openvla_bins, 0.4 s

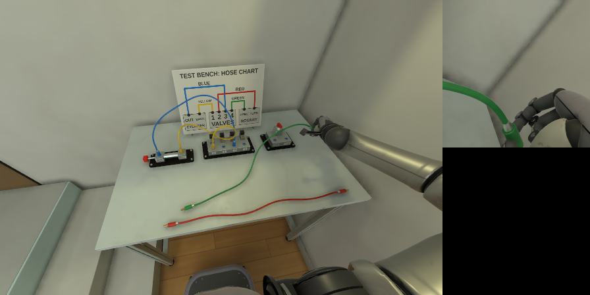R 383 -75 653, 1 23 97, 45 -87 20, 3, tips 14 27 90, 16 48 92, 5 37 53, -9 36 47. Base. Camera 581, 0 -67 -74

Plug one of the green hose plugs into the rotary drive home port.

109 129 127 152 121 180 0 128 128 128 128 128 128 128 128 128 128 128 128 128 128 128
